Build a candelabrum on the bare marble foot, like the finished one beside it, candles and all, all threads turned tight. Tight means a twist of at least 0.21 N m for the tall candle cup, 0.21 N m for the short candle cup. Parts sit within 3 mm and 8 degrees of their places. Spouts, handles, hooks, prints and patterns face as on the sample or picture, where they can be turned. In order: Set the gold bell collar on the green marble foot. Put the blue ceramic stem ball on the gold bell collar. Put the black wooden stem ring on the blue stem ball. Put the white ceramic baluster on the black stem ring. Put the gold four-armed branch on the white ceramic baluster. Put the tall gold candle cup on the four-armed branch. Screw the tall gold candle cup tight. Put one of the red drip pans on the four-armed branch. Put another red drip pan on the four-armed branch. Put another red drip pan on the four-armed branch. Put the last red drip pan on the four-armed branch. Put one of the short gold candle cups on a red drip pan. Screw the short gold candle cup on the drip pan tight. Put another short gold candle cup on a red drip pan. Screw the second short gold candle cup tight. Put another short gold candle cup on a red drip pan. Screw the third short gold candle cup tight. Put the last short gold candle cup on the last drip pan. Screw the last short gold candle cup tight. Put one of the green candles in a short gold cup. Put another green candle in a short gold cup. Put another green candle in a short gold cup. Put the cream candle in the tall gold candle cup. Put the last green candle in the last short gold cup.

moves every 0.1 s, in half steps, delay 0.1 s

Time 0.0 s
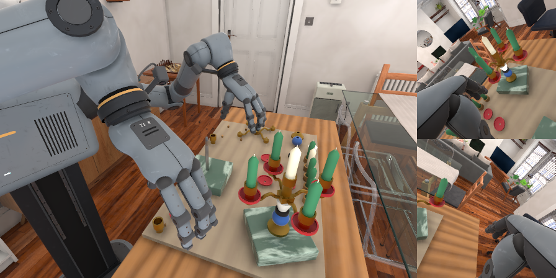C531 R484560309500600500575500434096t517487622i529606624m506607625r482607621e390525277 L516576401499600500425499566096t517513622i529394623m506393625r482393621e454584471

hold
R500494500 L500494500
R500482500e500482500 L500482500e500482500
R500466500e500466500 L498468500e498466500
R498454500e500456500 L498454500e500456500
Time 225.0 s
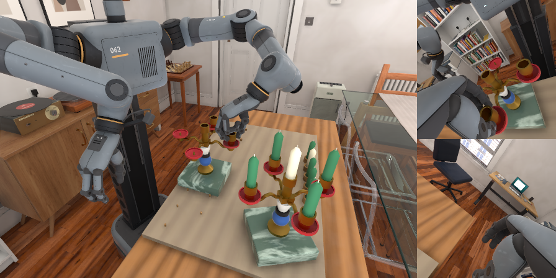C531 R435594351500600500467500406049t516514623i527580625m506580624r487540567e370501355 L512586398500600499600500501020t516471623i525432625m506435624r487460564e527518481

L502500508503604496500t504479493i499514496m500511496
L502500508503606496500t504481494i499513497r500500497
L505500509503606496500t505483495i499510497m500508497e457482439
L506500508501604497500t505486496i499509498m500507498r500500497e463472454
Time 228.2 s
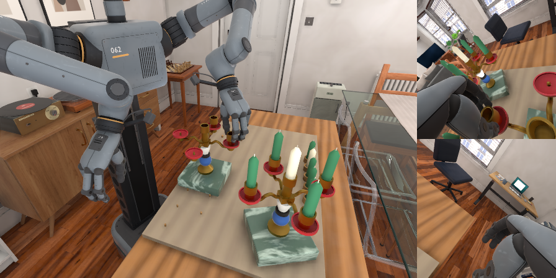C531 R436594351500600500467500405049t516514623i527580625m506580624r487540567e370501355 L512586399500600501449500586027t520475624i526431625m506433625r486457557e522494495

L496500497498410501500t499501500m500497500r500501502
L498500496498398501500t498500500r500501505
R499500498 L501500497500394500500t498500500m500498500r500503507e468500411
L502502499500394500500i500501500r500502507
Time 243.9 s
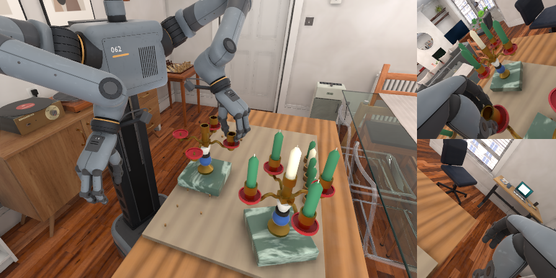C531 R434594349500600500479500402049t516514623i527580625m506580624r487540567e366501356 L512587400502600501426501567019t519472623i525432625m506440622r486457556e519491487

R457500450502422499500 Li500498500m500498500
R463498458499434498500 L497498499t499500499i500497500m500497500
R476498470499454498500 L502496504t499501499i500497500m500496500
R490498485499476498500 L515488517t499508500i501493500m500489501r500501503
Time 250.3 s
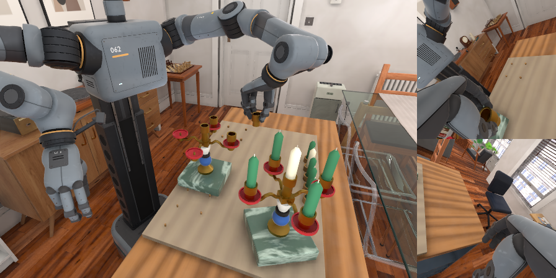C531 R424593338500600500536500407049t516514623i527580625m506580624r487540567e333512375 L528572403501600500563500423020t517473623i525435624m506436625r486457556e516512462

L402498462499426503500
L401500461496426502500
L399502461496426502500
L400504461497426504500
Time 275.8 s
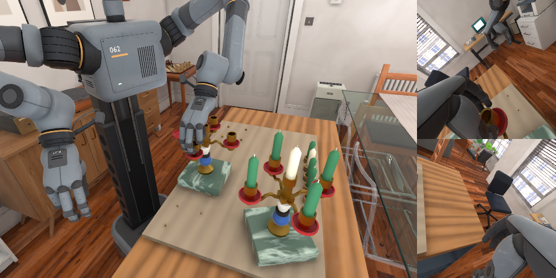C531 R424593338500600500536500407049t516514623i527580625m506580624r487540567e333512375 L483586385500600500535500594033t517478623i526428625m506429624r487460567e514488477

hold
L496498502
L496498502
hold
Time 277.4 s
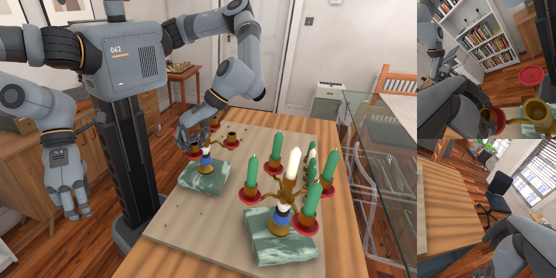C531 R424593338500600500536500407049t516514623i527580625m506580624r487540567e333512375 L484586386500600500599500510020t518471623i525435624m506434624r487460562e519511466

L498500501501604497500
L498500501501604497500r500499497
R498500501 L498500501501604497500
L498500501503604496500
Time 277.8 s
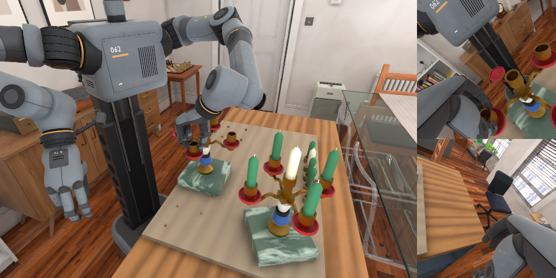C531 R424593338500600500536500407049t516514623i527580625m506580624r487540567e333512375 L484586386499600499578500437020t518472623i525435624m506434624r487459559e507516450

L498500501502604495500t501473490i499513496r500499499e436478458
L498500501500604496500
L498500501501606497500
R501498502 L498500501501604497500
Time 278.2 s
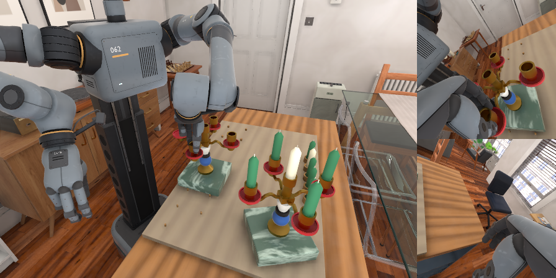C531 R424594338500600500536500407049t516514623i527580625m506580624r487540567e333512375 L484586385499600499511499401020t517472623i525436624m506435624r487458557e495513441

L497500504500604496500
L499500503500606496500
L499500503501604497500
L497498504499604498500
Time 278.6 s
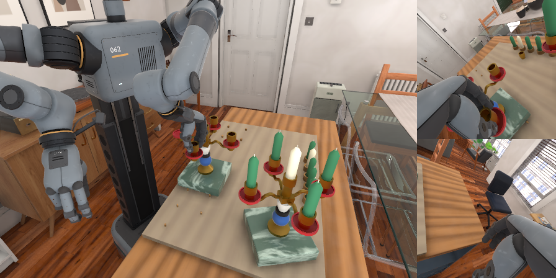C531 R424594338500600500536500407049t516514623i527580625m506580624r487540567e333512374 L484586385500600500437500422020t517472623i525436624m506435624r487458557e491503442

L497500504499602498500e508442534
L499500503501588497500
L500498504501572497500
L499498503499566498500
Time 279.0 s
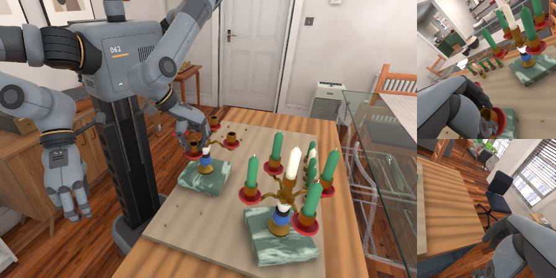C531 R424593338500600500536500407049t516514623i527580625m506580624r487540567e333512375 L483586385500600500401500483020t519472623i525435624m506435624r487458557e493492448

L501500502500562500500t498473490m500511496r500499500
L501500502500546500500
R498500501 L500498500498530501500
L499498498500522500500
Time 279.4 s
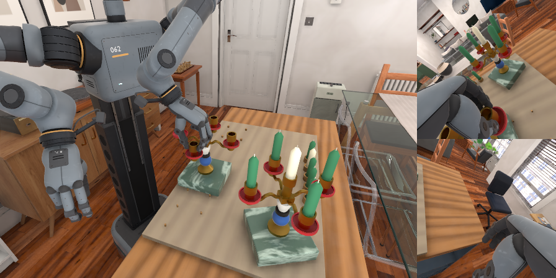C531 R425593338500600500536500407049t516514623i527580625m506580624r487540567e333512375 L483586385500600500403500525020t521472623i525434624m506437624r486457557e497488454

L498500496500522500500t496473490i499515495m500509496
L498500496500522500500
L500500500500494500500
hold
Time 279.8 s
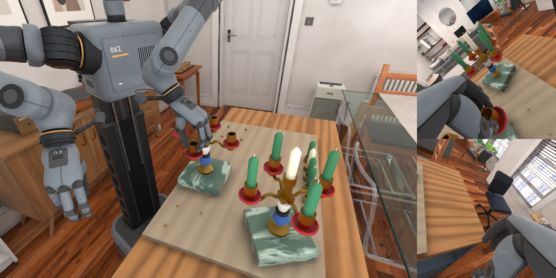C531 R424593338500600500536500407049t516514623i527580625m506580624r487540567e332512375 L483586386500600501408500540020t521471623i525434624m506437624r486457557e499487457

hold
hold
Lt497474490
Lt497483494i499510497m500507497
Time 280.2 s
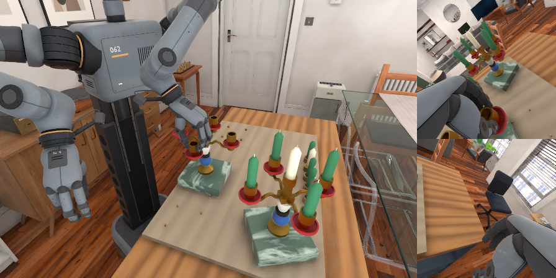C531 R424593338500600500536500407049t516514623i527580625m506580624r487540567e332512375 L483586385500600501406500533020t519471623i525434624m506436624r486457557e498487456

L500498500t499496499i500502499m500502499
Lt500501500i500499500m500499500
Lt500501500i500499500m500498500
Lt500501500i500498500m500498500
L500498500t500502500i500498500m500498500
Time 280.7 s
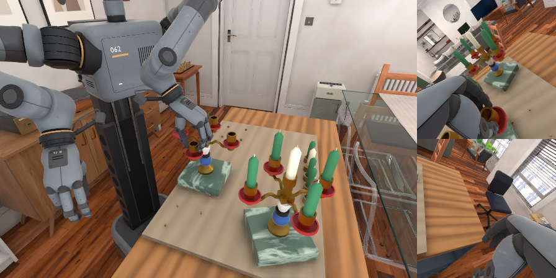C531 R424593338500600500536500407049t516514623i527580625m506580624r487540567e332512375 L483586385500600501406500534024t519474623i525432625m506434624r486457557e498487456

L500490500t499507500i501493500m500492500r500501502
L500468500t498513500i501489500m500486500r500501505
L512454505500496500500t498516500i501485500m500483500r500501505
L546460515500484500500r500501505
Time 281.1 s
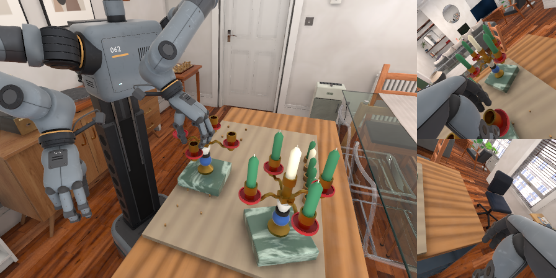C531 R424593338500600500536500407049t516514623i527580625m506580624r487540567e332512375 L484582385500600500406500534042t518482623i526423625m506424624r487458560e498486457

L577476523500472500500r500501505
L597490527500464500500r500501504
L602498529500462500500m500499500r500501503
L603502530501462502500
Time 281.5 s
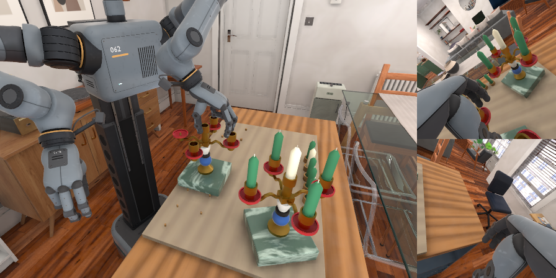C531 R424593338500600500536500407049t516514623i527580625m506580624r487540567e332512375 L501577390500600500401500512060t517492623i527415625m506415624r487459565e503484464

L602500529500462500500e523508524
L600500530500462500500e520508521
L600504530500462500500
L600514530500460500500
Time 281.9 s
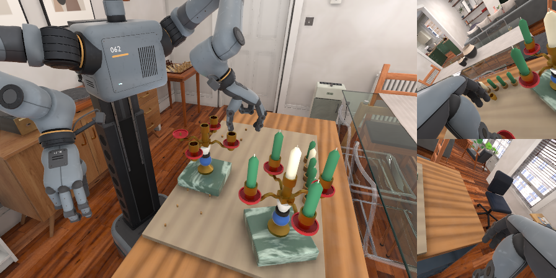C531 R424593338500600500536500407049t516514623i527580625m506580624r487540567e332512375 L523577397499600500401499483061t517492623i527415625m506415624r487460566e509486470

L598528529500460500500
L590544526499460498500
L583560523499460498500
L575570520500460500500
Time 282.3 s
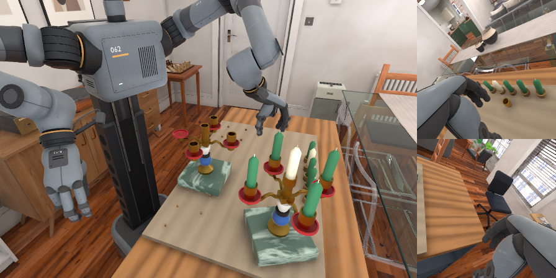C531 R424593338500600500536500407049t516514623i527580625m506580624r487540567e332512375 L544585403499600500411499454061t517492623i527415625m506415624r487460566e514494471

L571576520500462500500
L568576519499462498500
L565578518499464498500
L558576517499468498500
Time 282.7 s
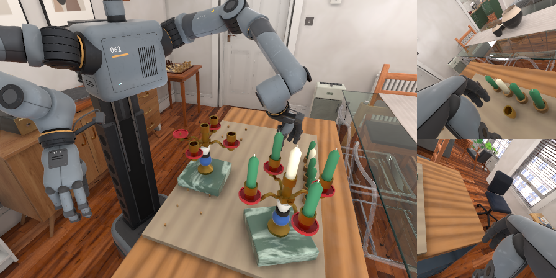C531 R424593338500600500536500407049t516514623i527580625m506580624r487540567e332512375 L559602407499600500429500430061t517492623i527415625m506415624r487460566e518509465

L548570514499472498500
L529556508499482498500
L513540504
L505518502
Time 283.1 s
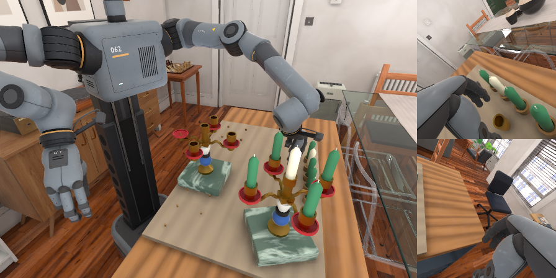C531 R424593338500600500536500407049t516514623i527580625m506580624r487540567e332512375 L568616410499600500442500419061t517492623i527415625m506415624r487460566e517526460

L500504500500500500500
hold
hold
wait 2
L503500501
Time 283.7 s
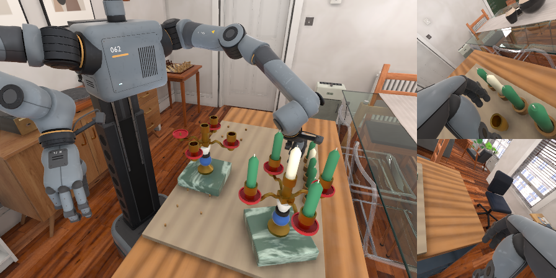C531 R424593338500600500536500407049t516514623i527580625m506580624r487540567e332512375 L568617410499600500442500419061t517492623i527415625m506415624r487460566e517529459

hold
hold
L498518501t500498500i500501500m500501500
L499536503499500498500t500492500i499507500m500507500
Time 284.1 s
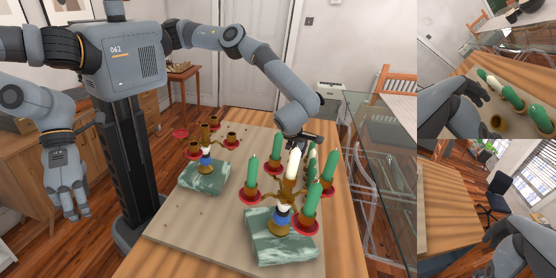C531 R424593338500600500536500407049t516514623i527580625m506580624r487540567e332512375 L568617410500600500442500419061t517492623i527415625m506415624r487460566e517529459

L499542503t500487500i499512500m500512500
L500538500t500488500i499512500m500512500
L500526500t500490500i499512500m500512500
L500512500t500491500i499512500m500512500
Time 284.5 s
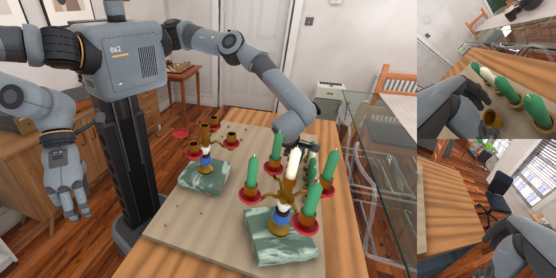C531 R424593338500600500536500407049t516514623i527580625m506580624r487540567e332512375 L568626410500600500442500419040t517481623i526425625m506425624r487460566e515535458

Lt500491500i500505500m500505500
Lt500498500i500505500m500505500
L500500500t500497499i500503499m500501499
Lt501488496i499509497m500507497r500500498
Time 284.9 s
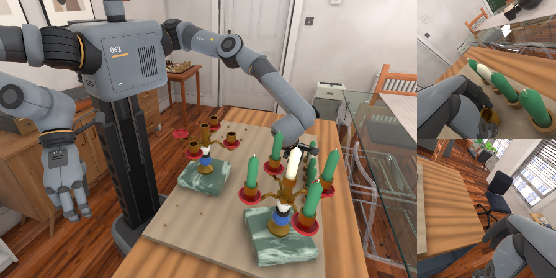C531 R424593338500600500536500407049t516514623i527580625m506580624r487540567e332512375 L568627410500600500442500419024t517475624i525434625m506434625r487460566e515536458

Lt503476492i499513495m500511495r500500497
Lt503474491i499513495
Lt503477492i499513496m500511496r500500497
Lt502483495i499511497m500508497r500500497
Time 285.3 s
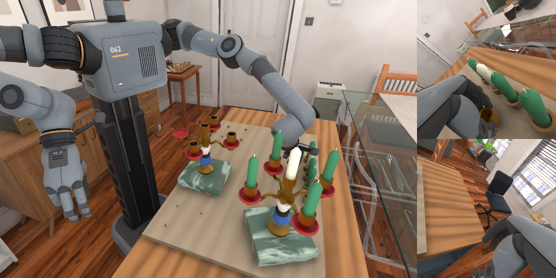C531 R424593338500600500536500407049t516514623i527580625m506580624r487540567e332512375 L568627410500600500442500419020t517472623i525435624m506436624r487460564e515537458

L500496500
L500486500r500500497
L498472501499498498500
L489456505500488500500
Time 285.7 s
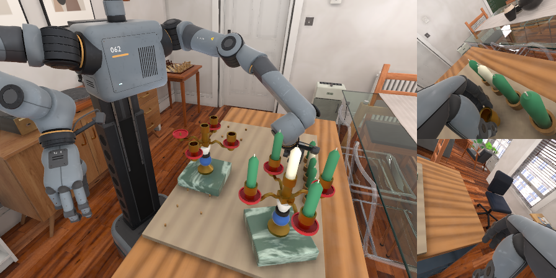C531 R424593338500600500536500407049t516514623i527580625m506580624r487540567e332512375 L568625410501600500442500419021t517473623i525435624m506436624r487460560e515536458

L477440512500474500500t502481495i499512497m500509497r500499498
L461426520498452501500t502479493i499513496m500510496r500499498
L446416525499434503500t503476492i499515496m500511496
L440412528499428503500t503475491i499515495m500512495r500499499e511450517
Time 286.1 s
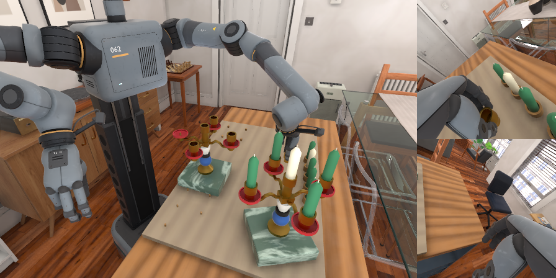C531 R424593338500600500536500407049t516514623i527580625m506580624r487540567e332512375 L562612413501600499466499406021t517473623i525436625m506436624r487459558e518526461

L440412528501426502500r500499499
L439412529501426502500t503476492i499514495m500511496
L439412529499426503500
L437414530499424503500t503478493i499513496m500510496
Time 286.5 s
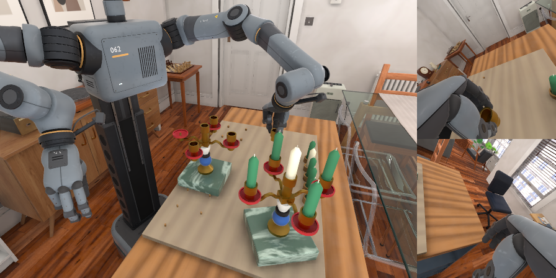C531 R424593338500600500536500407049t516514623i527580625m506580624r487540567e332512375 L549592419502600499520499402020t517473623i525436625m506437624r487458557e520515467

L432416530500422504500t503479493i499512496m500509496r500499500
L423426526500420504500t503480494
L415438523499418503500t502481495i499511497m500508497e512464577
L405456517499418503500e507466580
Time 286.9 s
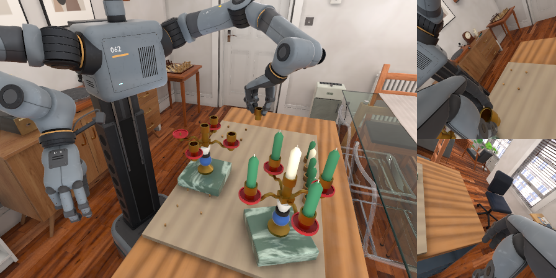C531 R424593338500600500536500407049t516514623i527580625m506580624r487540567e332512375 L533576425501600499571499429020t517473623i525436625m506437624r486457557e524506482

L395474511500420504500t502482495e504476579
L390490500500422504500e502484571
L390502491499422503500t502483495i499510497m500507497e499488564
L393508483497422504500e496490554
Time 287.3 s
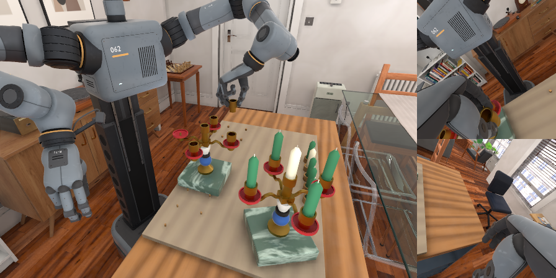C531 R424593338500600500536500407049t516514623i527580625m506580624r487540567e332512375 L511571426502600500598498481021t517473623i525436625m506437624r486457557e525500498

L393512476497424504500
L394514469497424504500t502482495i499511497
L396516463497424504500m500508497
L400516461497426504500
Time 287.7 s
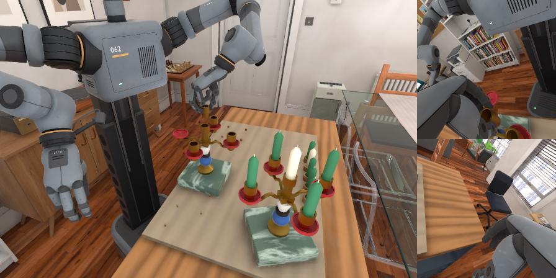C531 R424593338500600500536500407049t516514623i527580625m506580624r487540567e332512375 L488574420501600501593499537021t517473623i525435625m506436624r486457557e524497507

L407520462496432502500
L429524471496450502500
L457526482498470501500
L482518491498484501500
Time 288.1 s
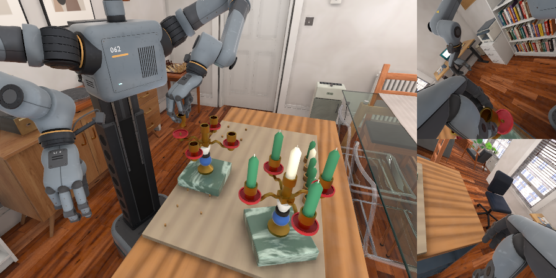C531 R424593338500600500536500407049t516514623i527580625m506580624r487540567e332512375 L470578414500600501569499573021t517473623i525435625m506436624r486457557e521490501

hold
hold
hold
L499510503
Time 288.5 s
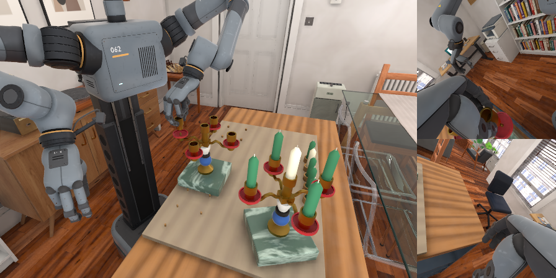C531 R424593338500600500536500407049t516514623i527580625m506580624r487540567e332512375 L469580413500600500565500576021t517473623i525435625m506436624r486457557e520489498

L500518504t502483495m500507497
L502514504
hold
hold
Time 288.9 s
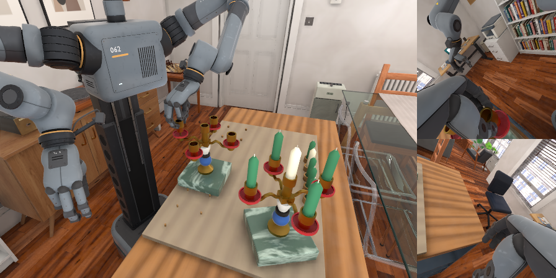C531 R424593338500600500536500407049t516514623i527580625m506580624r487540567e332512375 L469582414500600500565500576021t517473623i525435625m506436624r486457557e520490498

hold
L500500500
L499504498503500501500
L501508497506500504500
